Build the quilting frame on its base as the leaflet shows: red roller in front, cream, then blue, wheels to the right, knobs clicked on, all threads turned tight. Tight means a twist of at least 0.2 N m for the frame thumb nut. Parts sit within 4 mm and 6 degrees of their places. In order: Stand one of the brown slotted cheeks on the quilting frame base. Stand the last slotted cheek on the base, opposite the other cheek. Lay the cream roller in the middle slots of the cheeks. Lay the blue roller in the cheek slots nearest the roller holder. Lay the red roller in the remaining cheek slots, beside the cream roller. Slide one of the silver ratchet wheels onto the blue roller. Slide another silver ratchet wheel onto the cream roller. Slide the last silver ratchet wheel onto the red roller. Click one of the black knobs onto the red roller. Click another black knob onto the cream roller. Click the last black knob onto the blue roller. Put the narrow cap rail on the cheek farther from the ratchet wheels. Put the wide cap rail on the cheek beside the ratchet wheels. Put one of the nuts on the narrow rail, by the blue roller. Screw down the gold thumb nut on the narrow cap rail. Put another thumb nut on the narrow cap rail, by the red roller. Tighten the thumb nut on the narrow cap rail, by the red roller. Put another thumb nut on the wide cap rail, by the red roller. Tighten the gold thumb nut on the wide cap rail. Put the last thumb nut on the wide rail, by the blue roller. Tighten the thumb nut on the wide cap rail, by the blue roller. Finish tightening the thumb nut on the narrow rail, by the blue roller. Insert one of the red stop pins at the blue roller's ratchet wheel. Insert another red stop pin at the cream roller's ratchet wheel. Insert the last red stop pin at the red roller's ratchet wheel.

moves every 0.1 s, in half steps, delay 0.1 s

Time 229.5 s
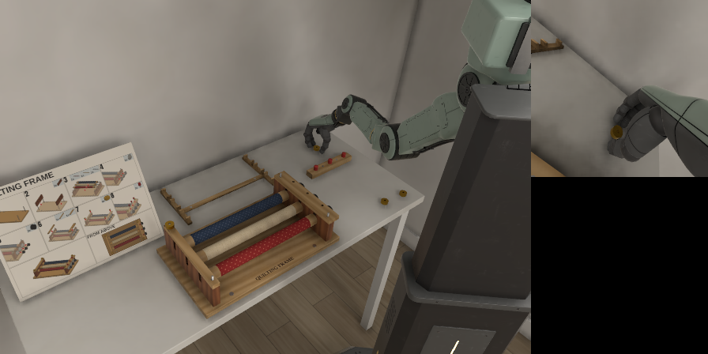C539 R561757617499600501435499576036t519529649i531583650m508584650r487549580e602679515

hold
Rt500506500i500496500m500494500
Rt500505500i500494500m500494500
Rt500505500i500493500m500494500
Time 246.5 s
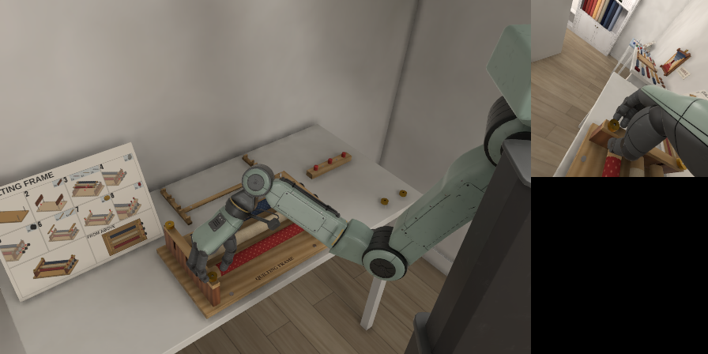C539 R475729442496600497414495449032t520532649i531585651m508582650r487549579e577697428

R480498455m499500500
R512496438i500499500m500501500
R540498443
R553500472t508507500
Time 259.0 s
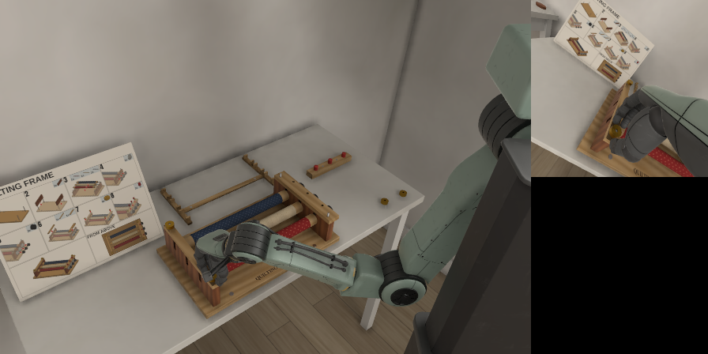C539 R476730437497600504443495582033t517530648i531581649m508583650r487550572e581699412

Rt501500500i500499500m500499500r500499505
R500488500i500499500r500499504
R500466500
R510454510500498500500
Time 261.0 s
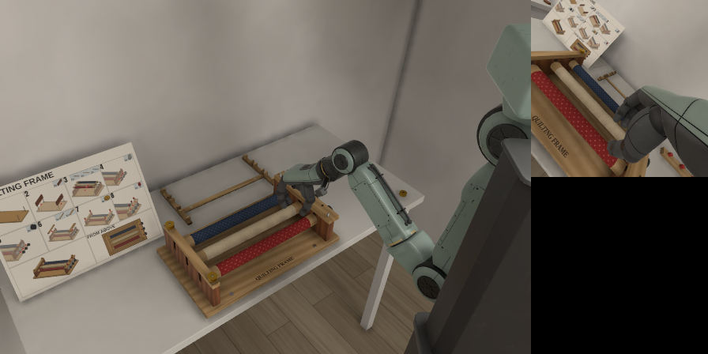C539 R532721494497600501422497562037t519528648i531584650m508584650r487549580e607704418

R586516563500490500500
R586518561502490500500
R588522557502490498500
R590524555500490496500
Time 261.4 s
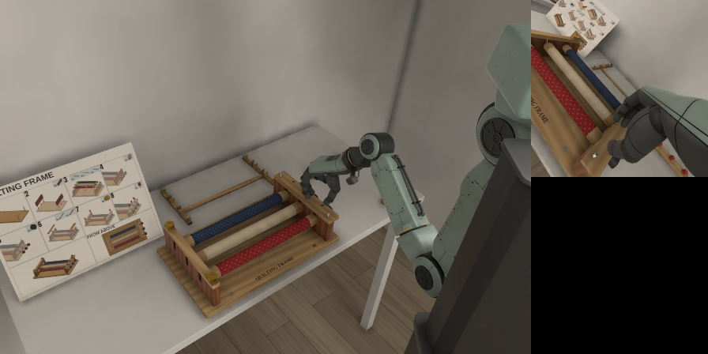C539 R553725510496600501417496555037t519528648i531584650m508584650r487549580e609703423

R590524553500490498500
R590526551500490498500
R592528551500492498500
R592528549500492498500
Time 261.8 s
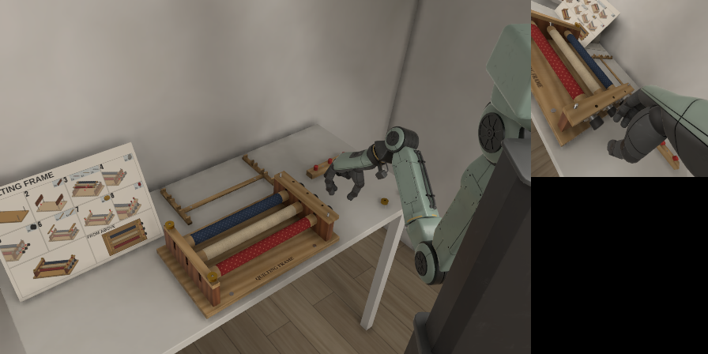C539 R571730520497600501413497549037t519528648i531584650m508584650r487549580e610703429

R592528547500490498500
R592528547500490498500
R592528549500490498500
R590526549500490496500
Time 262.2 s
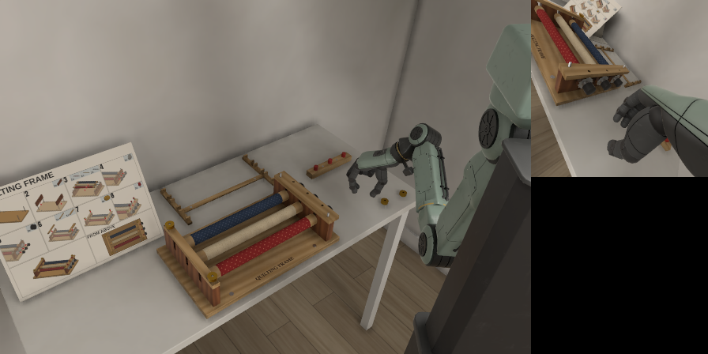C539 R591737531497600500409497542037t519528648i531584650m508584650r487549580e615700439

R588526547500490496500
R571532538502492498500
R545542522502494498500
R520536509500496498500
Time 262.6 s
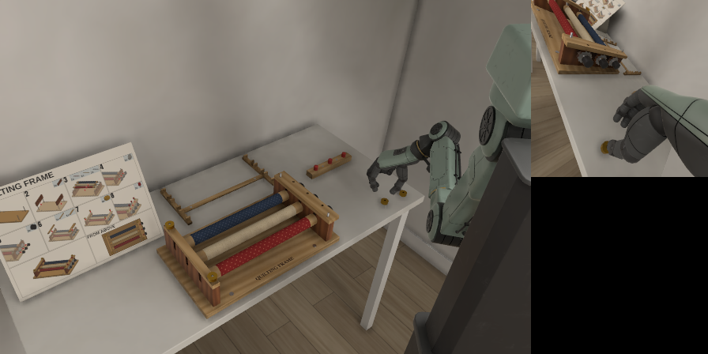C539 R611745542498600500406498535037t519528648i531584650m508584650r487549580e622695453

R504516502
hold
hold
R500500500
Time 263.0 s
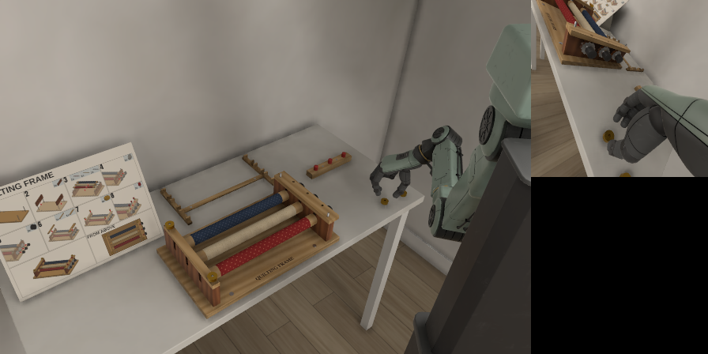C539 R612748542498600500406498533037t519528648i531584650m508584650r487549580e623694454

R500508500
R500524500
R498536498
R498538498502500500500
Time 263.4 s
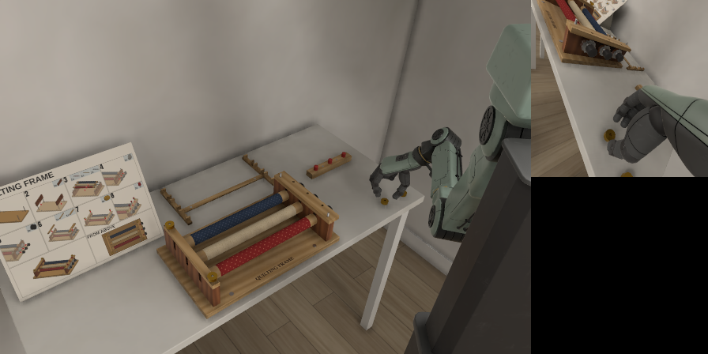C539 R612751542498600500406498533037t519528648i531584650m508584650r487549580e623694454

R498530498
R500514500
hold
R500500500
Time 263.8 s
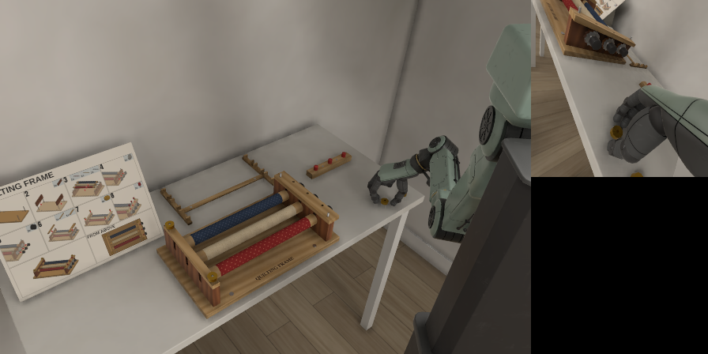C539 R612757542498600501406498533036t519528648i531584650m508584650r487549580e623695453

hold
Rt500502500i500497500m500497500
Rt500504500i500495500m500495500
Ri500495500
Rt500504500i500495500m500495500
Rt500503500i500495500m500495500
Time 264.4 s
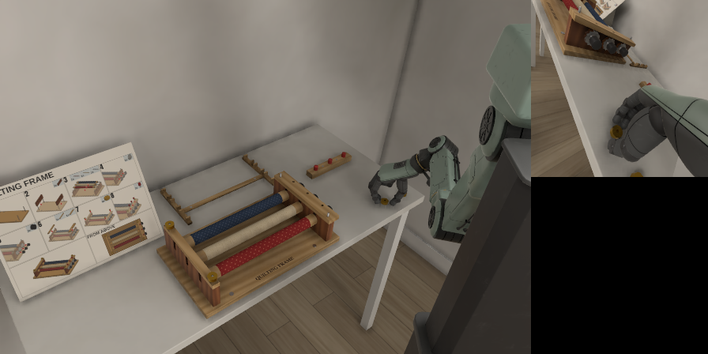C539 R612757542498600501406498533029t520531648i531579650m508580650r487549580e623695453

Rt500503500i500495500m500495500
Rt500503500i500495500m500495500
Rt500504500i500495500m500495500
Rt500504500i500495500m500495500
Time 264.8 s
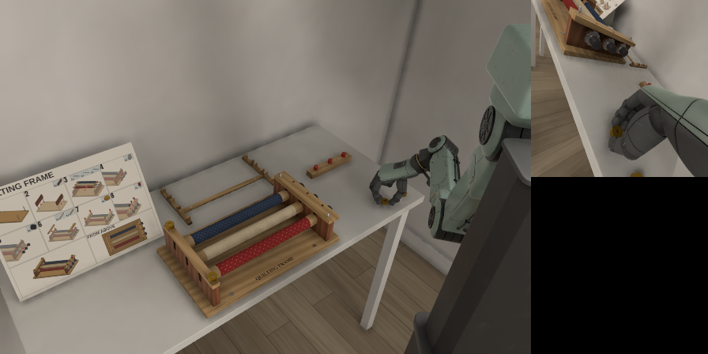C539 R612757542498600501406498533021t520534648i531574650m508574650r487549580e623695453

Rt499500500i500499500m500499500
Rt501509498i499496499m500496498r500500498
Rt502519495i498492497m500492496r500500496
Rt503526491i498488495m499488494
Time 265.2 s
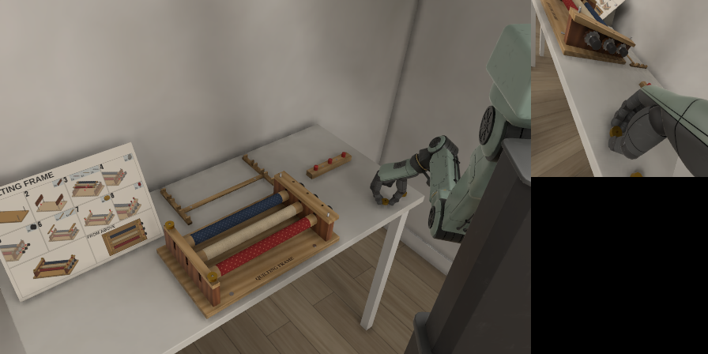C539 R612757542498600501406498533018t519534649i531571650m508572650r487549580e623695453

Rt502524492r500500496
R500488500t502525491i497486495m499487494r500500497
R498466500500498500500t502523492m500488495r500500497
R486452488500496500500r500500497
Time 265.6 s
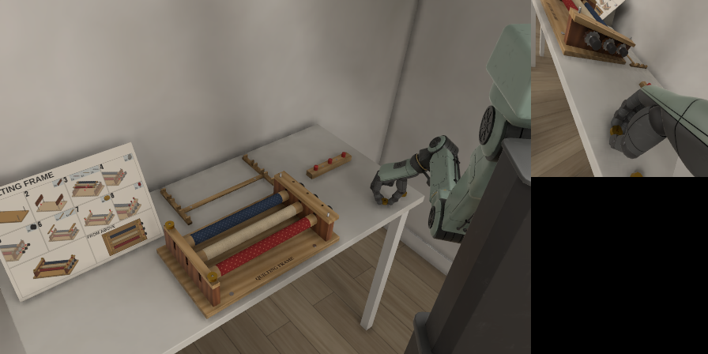C539 R612755542498600501406498533014t520538648i531571650m507570649r487549574e622695453

R465448471500496500500
R445452458500496500500m500489495r500501497
R432456448498494500500
R426460442498494500500r500501497
